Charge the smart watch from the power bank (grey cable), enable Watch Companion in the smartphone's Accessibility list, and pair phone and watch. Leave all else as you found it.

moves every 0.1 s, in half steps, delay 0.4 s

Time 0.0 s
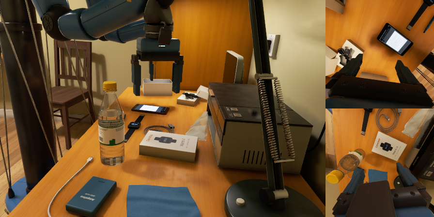C520 R499546392500600500594500535094e428506425 L503562501502600498402502482094e431513538

hold
B501495497
B503484489
B505469480
B506457472
B507450468
B507451469
B506458473
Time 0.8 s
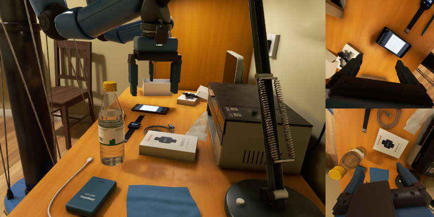C520 R496545386500600499594500533094e427506421 L503562495502600497401502484094e431513535

R500494509 B504471480
B502487490
hold
hold
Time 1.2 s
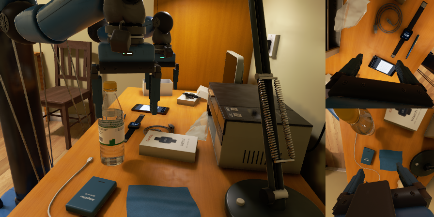C520 R484546351500600500597500524094e419506397 L501562459502600499400502494094e433513509

hold
hold
L498498492
hold
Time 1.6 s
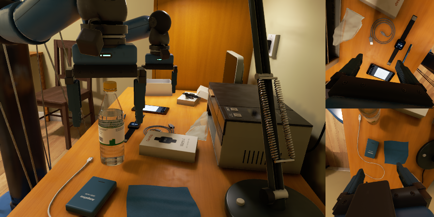C520 R479546344500600500598500522094e415506387 L499562452502600498400502496094e433513499

hold
hold
hold
L494504499501514503463
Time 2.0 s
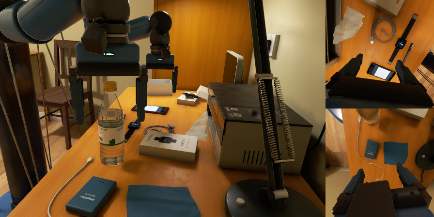C520 R480546344500600500598500522094e415506388 L499562452502600498400502496094e433513500

L489510491501532507500
L483516486500548512500
L478520486501558514500
L476522486500564516500
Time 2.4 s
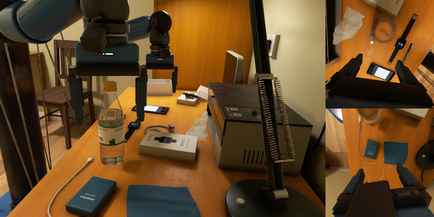C520 R480545345500600500598500522094e415506387 L499562453502600498400502498094e433513499

L476522486497566517500
L474522485493566517500
L474520485490566517500
L474520485489566519500
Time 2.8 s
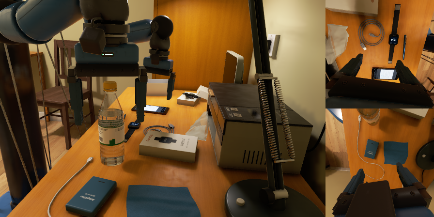C520 R480546344500600500598500522094e415506387 L495566449492600500407492536094e435513497

L475520484488566521500
L477520485487564520500
L476522486483564518500
L477520487480562519500
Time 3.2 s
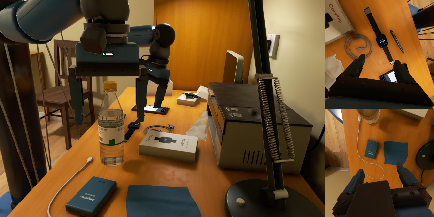C520 R480545345500600500598500522094e415506387 L489571446479598502438485577074e438511494

L477518487480556519500
L484514489485544515500
L488510493490532510500
L493504496493516505500
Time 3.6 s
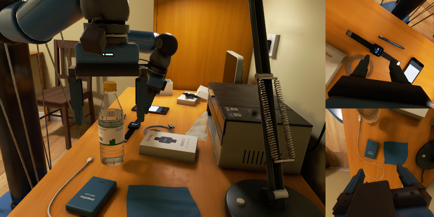C520 R480546344500600500598500522094e415506387 L484576443466594505485489598057e442509490

hold
hold
hold
L493518501
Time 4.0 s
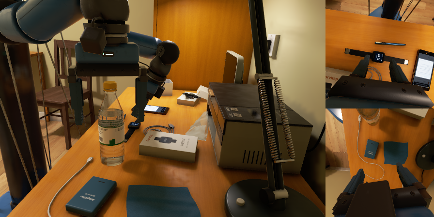C520 R480546344500600500598500522094e415506387 L481579441458591507516500599057e445507487

L487534499
L484540500502500501500
L487538499
L488532500
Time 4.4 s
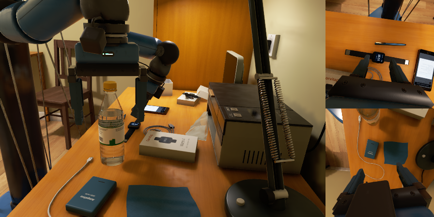C520 R480545345500600500598500522094e415506387 L480579441459591506516500599057e445507487

L493522501
L496512500
hold
hold
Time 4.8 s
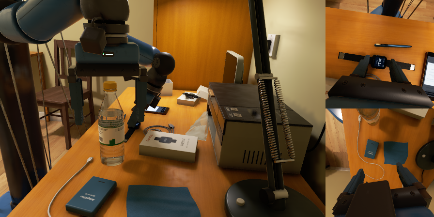C520 R480546344500600500598500522094e415506387 L477588441458590507516500599057e445507486

L500502500500500500460
L500502500500500500460
L498502499500500500460
L497502501500500500460
L497502501500500500490
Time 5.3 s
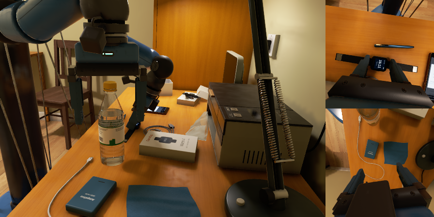C520 R480545345500600500598500522094e415506387 L476590441458591507516500599057e445507486

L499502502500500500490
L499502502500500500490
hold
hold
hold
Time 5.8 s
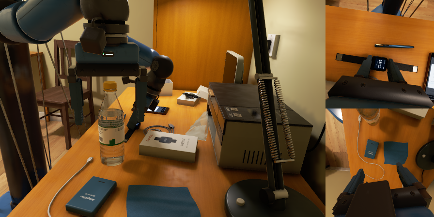C520 R480546344500600500598500522094e415506387 L476590441458591507516500599045e445507486

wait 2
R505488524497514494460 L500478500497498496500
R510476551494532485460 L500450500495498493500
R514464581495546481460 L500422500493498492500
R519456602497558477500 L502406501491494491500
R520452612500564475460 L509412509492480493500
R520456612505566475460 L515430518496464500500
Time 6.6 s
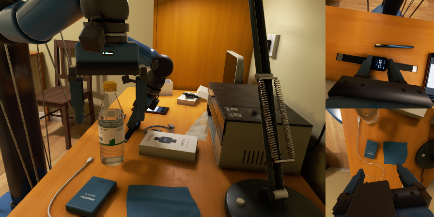C520 R480545346502600499598498517094e414507389 L477588441459591506516500599045e444508487

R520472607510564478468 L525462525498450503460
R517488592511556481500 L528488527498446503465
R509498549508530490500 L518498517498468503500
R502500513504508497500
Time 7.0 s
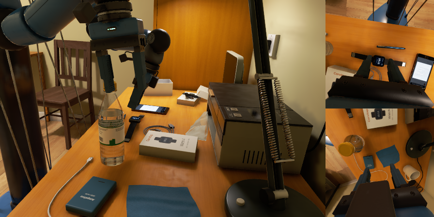C520 R484535367517598491595481476054e407512400 L478570441466594498509505599042e437512494

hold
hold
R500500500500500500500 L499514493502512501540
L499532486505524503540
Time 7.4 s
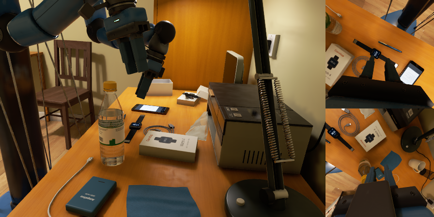C520 R487531386526596488576472442022e403513406 L482565446466593485476507597024e435513499

L498546478508536507540
L499552472508542507540
L498542476506536506540
L497530485504526505540
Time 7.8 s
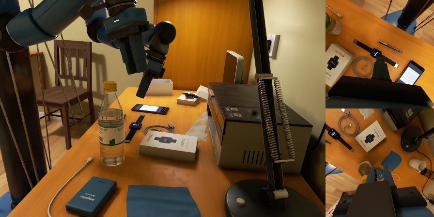C520 R487532386527596489576472441022e403513406 L482566445465593486479507598000e436512498

L499514493503512504526
hold
R499498502 L499500502
hold
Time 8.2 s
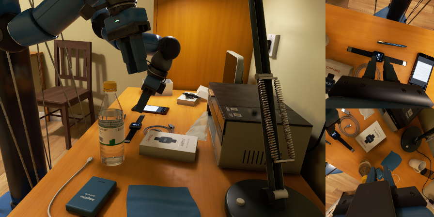C520 R488532386527596489576472441022e403513406 L482576440459591502507501600030e445508488

hold
hold
L493516501500502500500
L486534501
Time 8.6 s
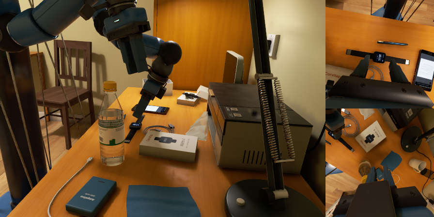C520 R487531386527596489576472441022e403513406 L482578439458590506512500599056e447506486

L483540502
L486538501498500499500
L488532500
L492524502
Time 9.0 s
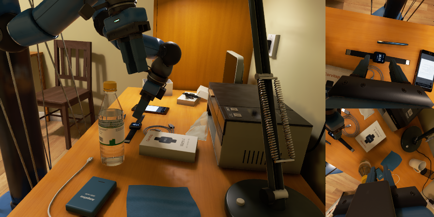C520 R487531386527596489576472441022e403513406 L481580439458590506513500599056e447506486

L497512501
hold
L500502500501500498460
L500502500500500500460
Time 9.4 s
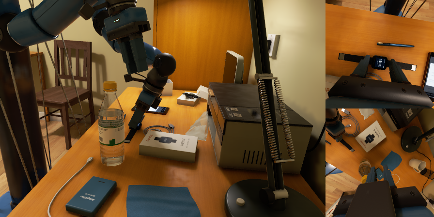C520 R487531386527596489576472441022e403513406 L478588440458591505513500599056e446506485

L500502500500500500460
hold
L498502499500500500460
L497502501500500500490
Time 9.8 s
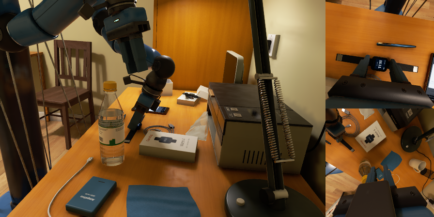C520 R487531386527596489576472441022e403513406 L478590440458591506513500599056e446506485

L497502501500500500490
L499502502500500500490
hold
hold
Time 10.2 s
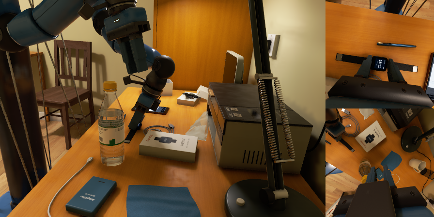C520 R487531386527596489576472441022e403513406 L478590440458591506513500599045e446506485

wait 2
R501508510501508498500 L500478500497498496500
R504520521503516495500 L500450500494498494500
R505530532505524491500 L501422498492498493500
R504536541506530490500 L502406501495494493500
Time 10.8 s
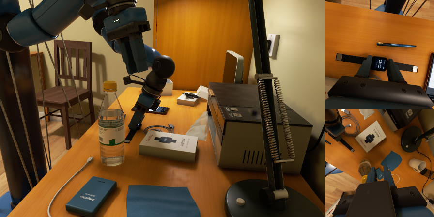C520 R487531386527596489576472441022e403513406 L478590440458591506513500599045e446506485

R506544547507536488500 L507412508496482495500
R508550551508540486500 L514430517496468500500
R509552553509542484500 L524460527498452503500
R511552554510542483500 L532486534500440504500
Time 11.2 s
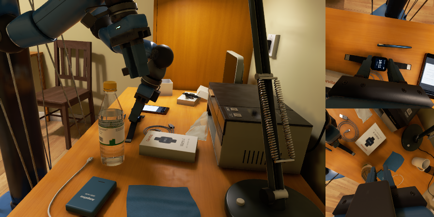C520 R488536390529595488568471433022e400514407 L478580439462593501512503599045e441509490

R510552556511542484500 L531498538499436506500
R508552555511540484500 L531498538501436507500
R507552554512540482500 L531500538502438508500
R508552552515540481500 L534500537503440506500
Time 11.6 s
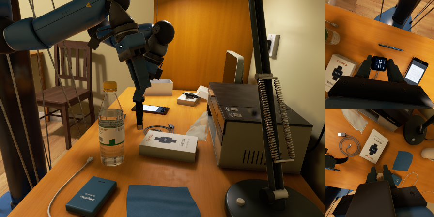C520 R490546401534593483542469414022e394515410 L481565443465593490488506599045e437512496

R509550553515540481500 L533500539502440505500
R509550553514538483500 L532502536500440504500
R509550553515538481500 L528518532501450503500
R508548552515538481500 L521540523502464501500
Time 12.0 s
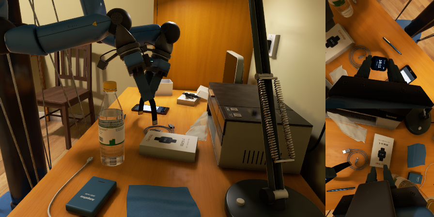C520 R492558413540589479509474404022e390516412 L488565451469591474442503582045e435513502

R506544547514534483500 L512558511501480498500
R507538541513528484500 L503566504
R506528531511520488500 L500560500
R503520520508514493500 L500548500
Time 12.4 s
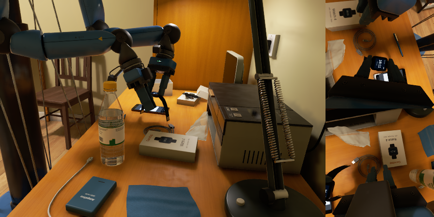C520 R494570425546585476477485404022e392516414 L495567459479590463413500550045e432514507

R501508510 L498526499
R499502502501502498500 L498508499
hold
hold
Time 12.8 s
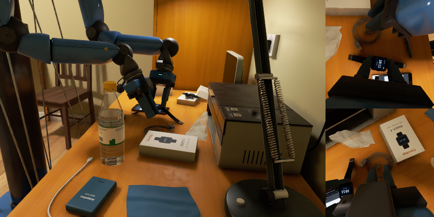C520 R496578434550582473455498411022e395515417 L497580461483591462409500542045e432515507

hold
hold
hold
hold
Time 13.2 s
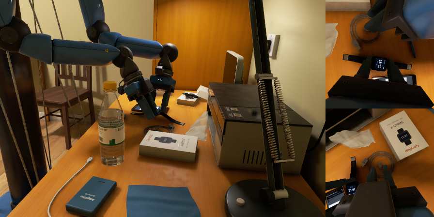C520 R496580435551582473453500412022e396515418 L497584461483591462409501542045e432514507

R509514496500498500500
R518530492
R519536490500496500500
R518536492
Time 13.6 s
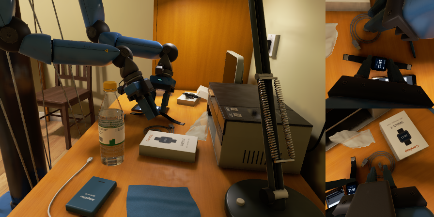C520 R496580435551582473453500412022e396515418 L497584461483591462409501542045e432514507

R516530493
R510520494
R504510497
hold
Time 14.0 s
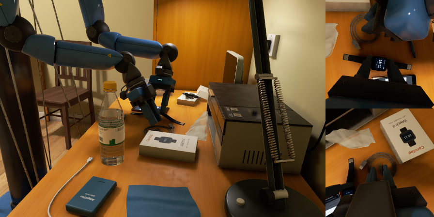C520 R499585434551582474454500411022e399514418 L497584461483591462409501542045e432514507

hold
R500502500502498501478
hold
R500502500500500500500
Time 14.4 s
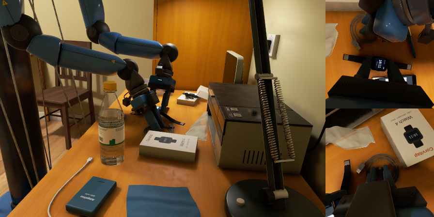C520 R502590433551582474455500411022e402513419 L497584461483591462409501542045e432514507

hold
hold
hold
hold
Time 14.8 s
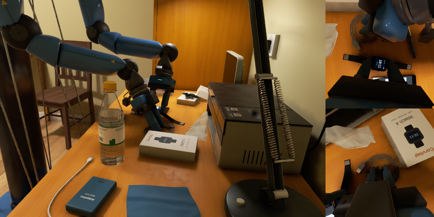C520 R502590433551582475455501410022e402513419 L497584461483591462409501542045e432514507

hold
hold
hold
hold
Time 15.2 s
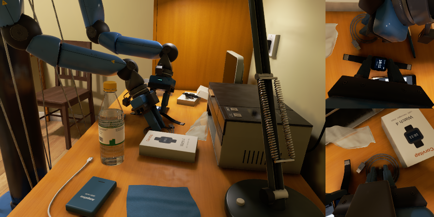C520 R502590433551582474455500411022e402513419 L497584461483591462409501542045e432514507

hold
R500474500
R501450503500494500500
R498452512500472500500
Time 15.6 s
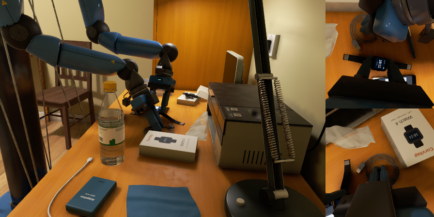C520 R501590433551582474455500411010e402513419 L497584461483591462409501542045e432514507

R495468522500450500500
R491484525500436500500
R489496528500432500500
R489500528500432500500
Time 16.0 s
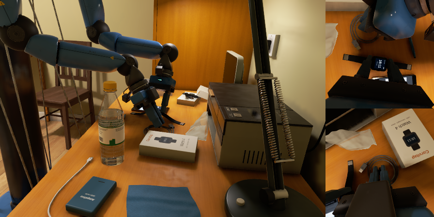C520 R502585433552582476457500410010e400514418 L497584461483591462409501542045e432514507

R491500529500430500500
R488500530501430498500
R483500530501430498500
R482500529500430500500
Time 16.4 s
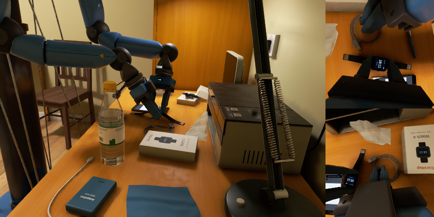C520 R500580438557582500500500400010e392516414 L497583461483591462409501542045e432514507

R483500527500430500500
R484500525500432500500
R484500525500438500500
R493510528500458500500
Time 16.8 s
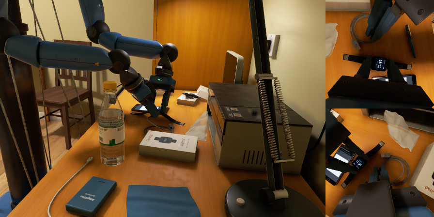C520 R497581445549582529551500414010e391516412 L497584461483591462409501542045e432514507

R502518529500478500500
R503510520498490499500
R501502507
R500500500500500500500
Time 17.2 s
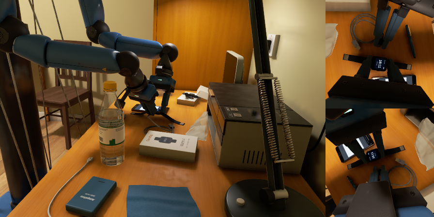C520 R493581450529582550586500449010e399514412 L497584461483591462409501542045e432514507

hold
hold
R500500500
R503502504498502499500
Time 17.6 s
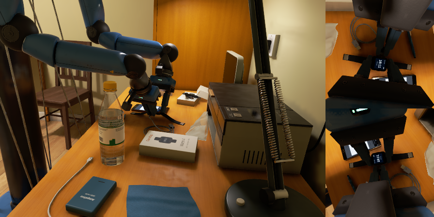C520 R494583455524582552591500459010e403513413 L497584461483591462409501542045e432514507

R506502510
R506500515501500498500
R507498513 L498498499499500502500
R506498510503500499500 L497498496
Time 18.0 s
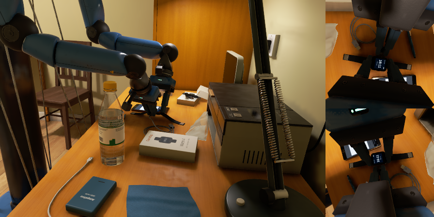C520 R494583455524582552591500458010e404513413 L497584461483591462409501542045e432514507

R504498509 L498498492497500501500
R506498510504500497500 L495498488495500502500
R506498515 L494498485
R506498517506500497500 L493498484494500503500
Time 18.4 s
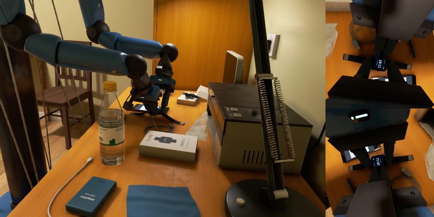C520 R495583457525582552591499458010e405513414 L497584461483591462409500542045e432514507

hold
R507496516 L493498484
hold
hold
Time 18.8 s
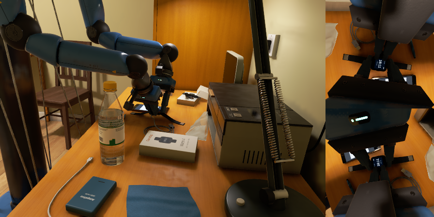C520 R495584457525582552591499458010e405513414 L497584461483591462409500542045e432514507

R504496509503500499500 L496498491495500502500
R501498503500500500500 L499498497497500501500
R500498500500500500500 L500500500500500500500
R499500497 L501500503501500498500
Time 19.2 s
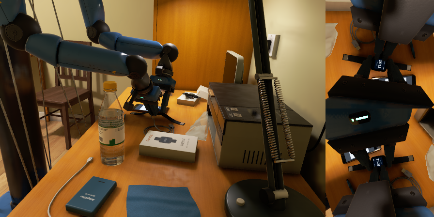C520 R495584457525581552591499458010e405513414 L497584460482591462409500542045e432514507

R499500497499500502500
R497500496 L501500503
hold
hold
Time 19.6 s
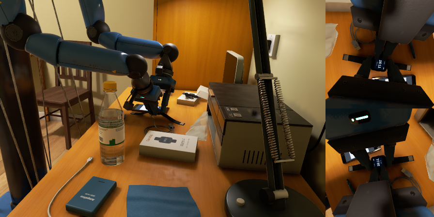C520 R495583457525582552591499458010e405513414 L497583460482591462409500542045e432514507

R499508497500500500512 L501508503
R498516499 L500518500
R498520499 L500520500
R499518497 L500518500
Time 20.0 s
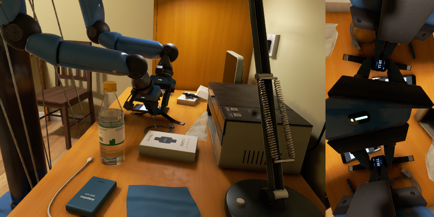C520 R495583457525582552591500458010e405513414 L497583460482591461409500542045e432514507

R498512499 L500518500
L500514500500500500510
L500508500500500500507
hold
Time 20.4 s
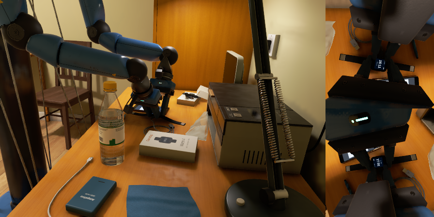C520 R495587457525582552591500458022e406513414 L497587460483591462409500542045e433514507

hold
hold
hold
hold
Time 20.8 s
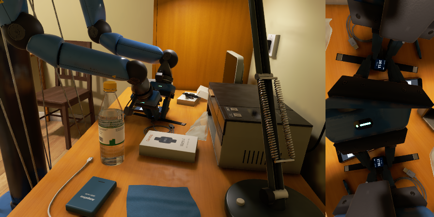C520 R495588457525582552591500458022e407512415 L497590460483591462409500542054e434514506

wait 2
R498476492 L502474505
R487454482500500500540 L506450510499506497500
R458454465500498500540 L510452503500524488500
R427464450500498500540 L512466491500546479475
R406480438500496500540 L515482481502558476500
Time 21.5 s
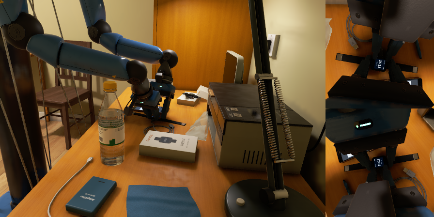C520 R495588457525582552591500458022e406512415 L497590460483591462409500542052e434514506

R399494435499496502540 L514494478503562474500
R398498436499496502540 L514498478503562474500
R399498435499496502532 L514498478502562476500
R403500428499496502500 L514498478503564479500
